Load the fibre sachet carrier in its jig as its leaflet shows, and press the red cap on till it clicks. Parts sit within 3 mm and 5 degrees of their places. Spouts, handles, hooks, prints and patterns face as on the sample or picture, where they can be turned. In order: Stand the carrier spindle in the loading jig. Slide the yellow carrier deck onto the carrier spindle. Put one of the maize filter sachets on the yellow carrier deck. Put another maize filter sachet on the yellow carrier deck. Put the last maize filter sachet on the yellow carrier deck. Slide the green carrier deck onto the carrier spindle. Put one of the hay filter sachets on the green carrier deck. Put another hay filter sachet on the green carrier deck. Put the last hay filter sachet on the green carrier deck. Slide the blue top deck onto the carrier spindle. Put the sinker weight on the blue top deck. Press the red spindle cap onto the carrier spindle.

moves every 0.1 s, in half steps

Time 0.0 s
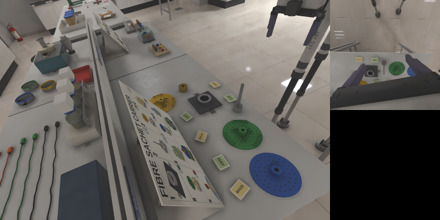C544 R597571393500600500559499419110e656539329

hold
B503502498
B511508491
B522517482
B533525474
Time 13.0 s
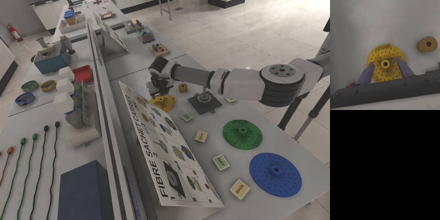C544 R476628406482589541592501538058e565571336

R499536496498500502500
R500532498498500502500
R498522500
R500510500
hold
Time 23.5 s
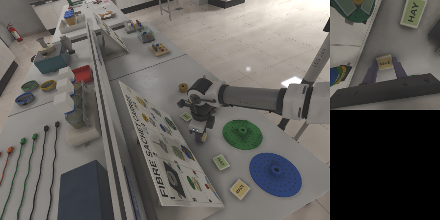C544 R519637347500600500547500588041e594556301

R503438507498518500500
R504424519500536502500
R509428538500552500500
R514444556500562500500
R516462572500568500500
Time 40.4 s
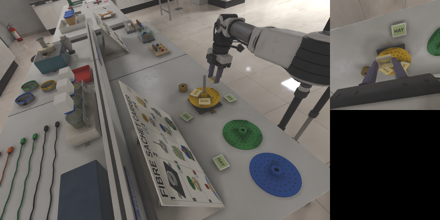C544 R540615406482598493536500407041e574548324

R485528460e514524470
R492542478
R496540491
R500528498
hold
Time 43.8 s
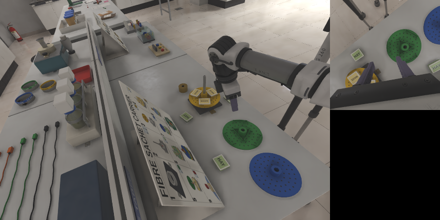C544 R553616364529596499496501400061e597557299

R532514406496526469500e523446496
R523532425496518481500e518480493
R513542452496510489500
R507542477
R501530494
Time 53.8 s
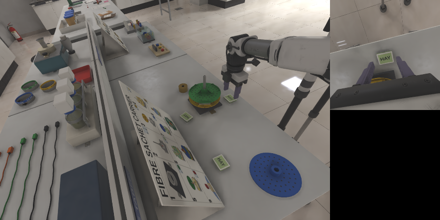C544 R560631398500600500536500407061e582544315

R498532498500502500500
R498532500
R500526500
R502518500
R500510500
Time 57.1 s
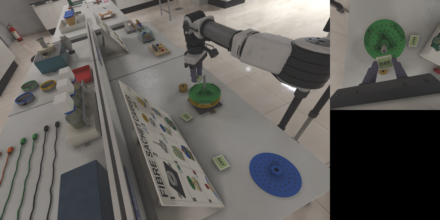C544 R522610404501600500441500420041e570552329

R495560493500510502500
R499540496
R500520498
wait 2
R500500500
R500502500
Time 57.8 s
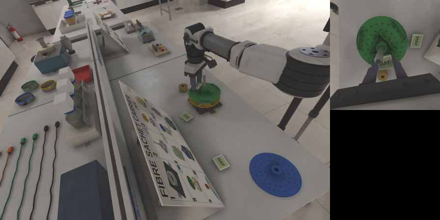C544 R521617403500600500438500421041e570556328

R498508500
R498516500
R500520500
R500518500
R500510502
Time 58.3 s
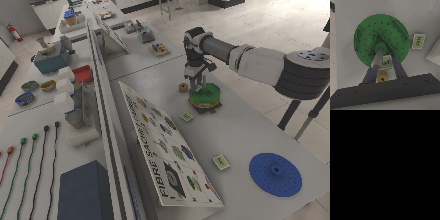C544 R521621403500600500438500421041e570558328

hold
R500500500
hold
R500500500500500500520
hold
hold
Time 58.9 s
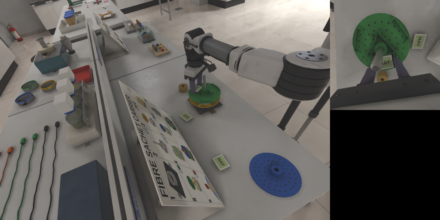C544 R521621403500600500438500421055e570558328

hold
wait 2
R500498500
R500488500
R497476495
R485470481500498500500
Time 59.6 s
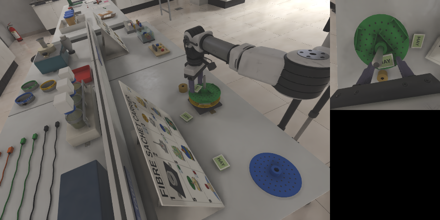C544 R521619403500600500438500421061e570557328

R473470460500492500500
R464468436500484500500
R461464419500476500500
R472466405500470500500
R485474397500464500500
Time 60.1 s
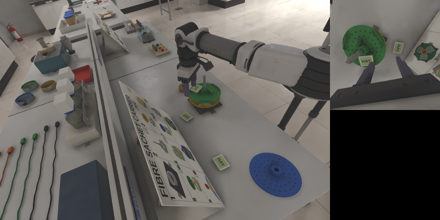C544 R513610386500600500452500412061e575553321

R500482394500460500500
R512492394500458500500
R522502396500458500500
R526510397500458498500
R528522399500458498500
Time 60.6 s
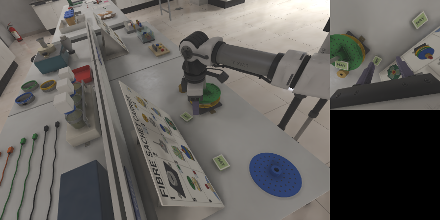C544 R516609357500600500489500401061e590552305

R529532404500458500500
R531540404500460500500
R533546404498462500500
R534550409498466500500
R533552415500470500500
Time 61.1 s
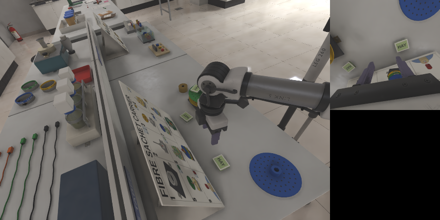C544 R525620332500600500525500403061e607556293

R526548428500480500500
R521540443500488500500
R513530466
R507522485
hold
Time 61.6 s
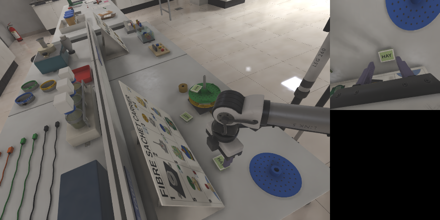C544 R530629319500600500535500406061e615561289

hold
R500500500
hold
R500502500
R503510496
R505522495
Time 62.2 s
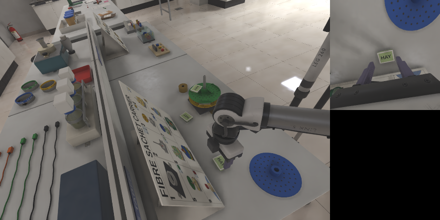C544 R531631319500600500535500406061e615562288

R507532495
R505534497
R502526498
R500518500
R500510500
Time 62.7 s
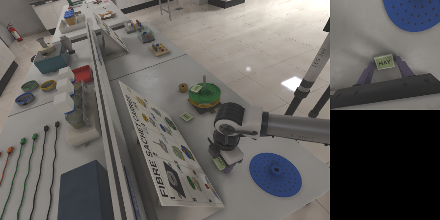C544 R532638318500600500535500406061e616565288

R500504500
hold
hold
R500500500500500498478
hold
hold
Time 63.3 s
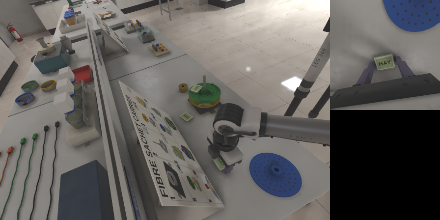C544 R532638318500600500535500406061e615565288

hold
hold
hold
R500492500
R500476500
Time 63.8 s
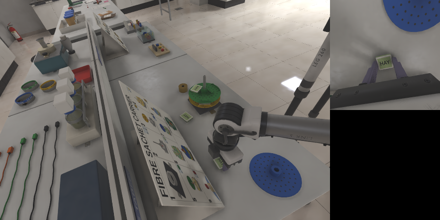C544 R532637318501600500535500406041e615565288

R501452504500496500500
R500428512500488500500
R499418528498478500500
R498422553500470500500
R498438575500462500500
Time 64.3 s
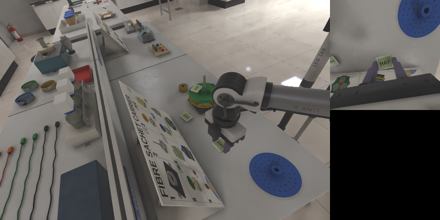C544 R531618326500600500551500414040e614556290

R497458589500454500500
R495474599500452498500
R495482599500450498500
R495484599500448500500
R497484599500448500500
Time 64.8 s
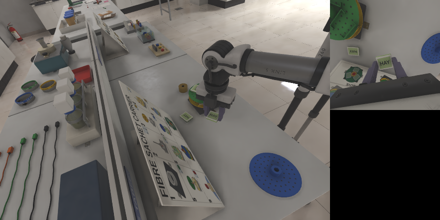C544 R530612352500600499584500446040e603548297

R497484601500450500500
R494484603500452498500
R494488603500458498500
R496494603500464500500
R497508589500472500500
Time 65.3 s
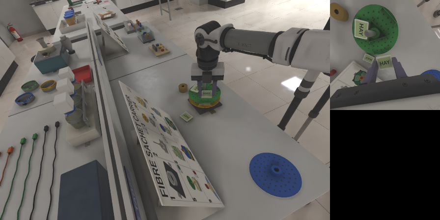C544 R528609380500600499598500482040e588542310

R498528565502484500500
R497538538502494500500
R499538516
R499526504
R500512500
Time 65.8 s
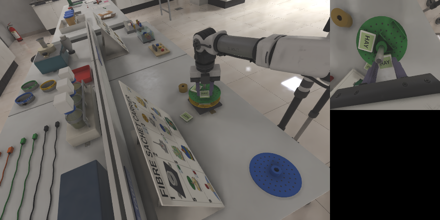C544 R528617387500600499599500486040e582545316

hold
hold
R500508500
R500516498
R500520498
R500518500
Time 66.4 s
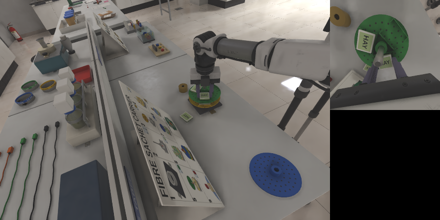C544 R528620386500600500599500486040e581546316

R500510500
hold
R500500500
hold
R500500500500502500521
hold
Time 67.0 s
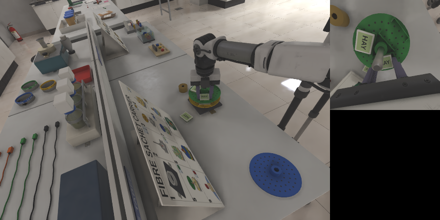C544 R528621386500600500599500486040e581547316

R500500500500500500500
hold
hold
hold
R500498500
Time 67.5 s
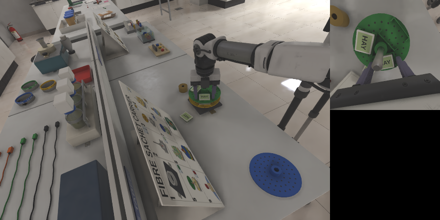C544 R528621386500600500599500486061e581547316

R500484500
R500470500500498500500
R496462497500486500500
R491460494500470500500
R480462490500448500500
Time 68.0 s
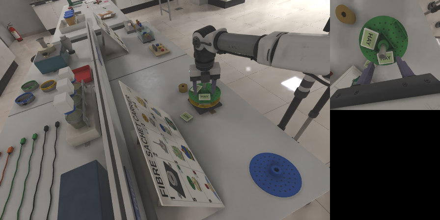C544 R527614386500600500600500496061e582543316

R470468488500434498500
R464480485500428498500e494492511
R462488485500428500500e491508506
R462494485500426500500e490508508
R464494485500422500500
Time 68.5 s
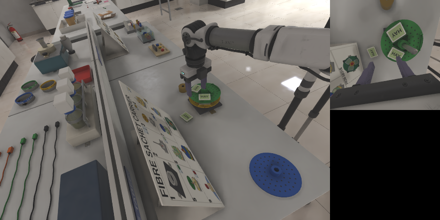C544 R518608382500600500582500558061e581542318

R465494483498420500500
R464494485500418500500
R464506487500418500500
R470520488500418498500
R477532492500418498500
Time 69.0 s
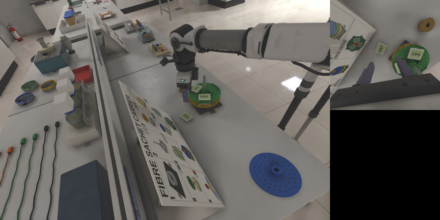C544 R509609378500600500520500598061e579540322

R485540493498418500500
R491546496498420500500
R494550499498424500500
R496554499500434500500
R496556499500446500500
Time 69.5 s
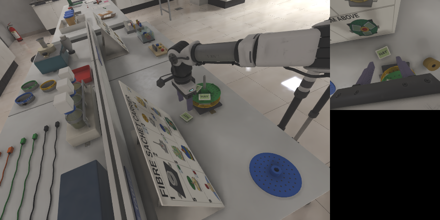C544 R506622377500600500452500588061e576542324

R498548500500470500500
R500536500500490500500
R500520500
hold
R500500500
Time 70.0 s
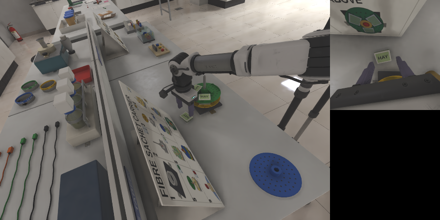C544 R506630377500600500440500580061e575545325

hold
R500502498
R501510496
R502522492500498500500
R500530492
R499532494
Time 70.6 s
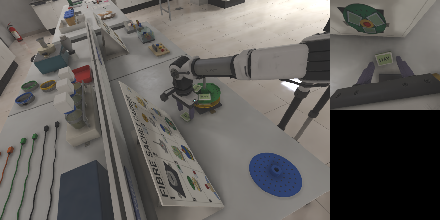C544 R506634375500600500440500580061e575547324

R500526498
R500518500
R500508500
hold
hold
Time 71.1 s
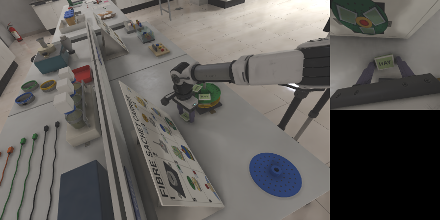C544 R506638375500600500440500580061e574549324

R500500500500500502478
hold
hold
hold
hold
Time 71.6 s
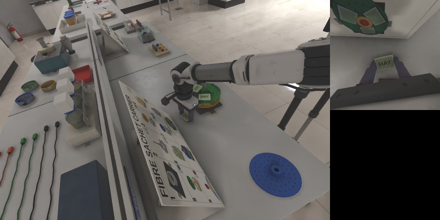C544 R506638375499600500440500580049e574549324

hold
R500498500
R500484500
R502462500
R507432507500502500500
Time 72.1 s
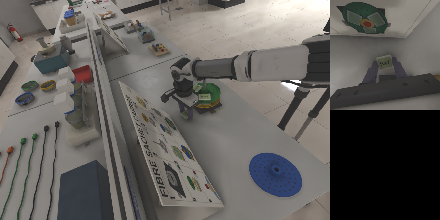C544 R506632375499600500440500580041e575547324

R515408517
R520390522500506500500e517462495
R524382525500510498500e514482489
R528382526500512498500e511496488
R533390527500512500500e508498491
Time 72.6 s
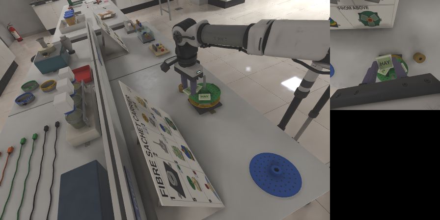C544 R512603382500600500446500584041e579539322

R545418533498512500500e509490496
R554448537498512500500e505496495
R571470544500512498500e504508489
R584484551500512498500e506504489
R580504550500510500500
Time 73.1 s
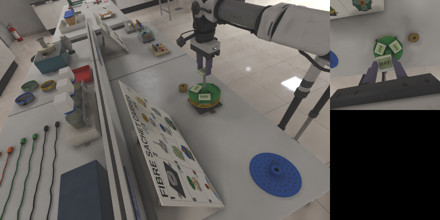C544 R530592394499600500456500590041e581538320

R565524541500510500500
R543552529500508498500
R526574521500508498500
R513584515500506500500
R506582509500504500500
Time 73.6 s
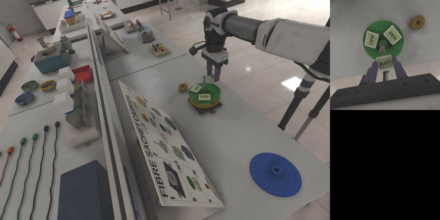C544 R539609400500600499462501592041e579543320

R502566502
R500546500
R500522500
hold
hold
hold
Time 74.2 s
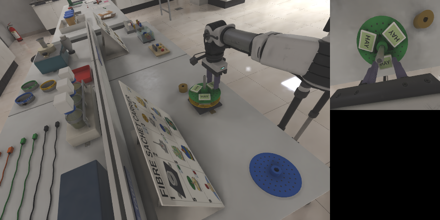C544 R539617400500600500462500593041e577547320

R498508502500502500500
R497516504
R497520504
R500518502
R500510500
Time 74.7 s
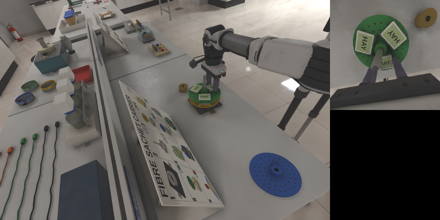C544 R539621401500600500463500593041e577549320

hold
hold
R500500500500500500520
hold
hold
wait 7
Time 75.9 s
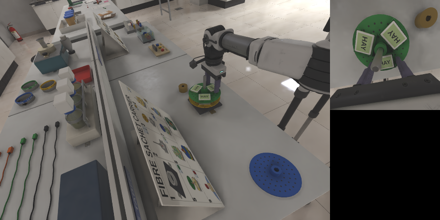C544 R539621401500600500463500593061e576549320

hold
hold
R500492500
R500476500
R504462489
R510456469500502502500
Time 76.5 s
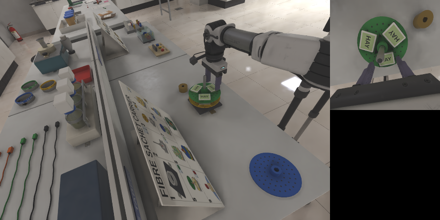C544 R539615399500600500463500593061e578547320

R517462442499504506500e546484452
R527472414496506509500e568488432
R533486394495508513500
R534496386495508515500
R532502386495510515500
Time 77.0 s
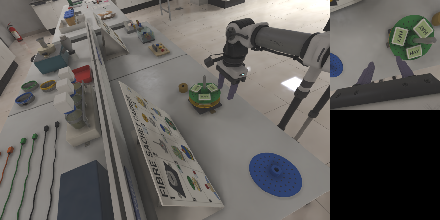C544 R547610374489599497469500595061e598544302

R532502386495510517500
R532504386494510519500
R534504386494512521500
R534504386494512519500
R532502386494510519500
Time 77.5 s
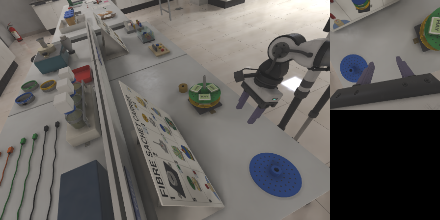C544 R556611344471596495480499598061e634548286

R533502384494510519500
R534504386497510518500
R536510387497510516500
R534520388497508514500
R531534404498506510500
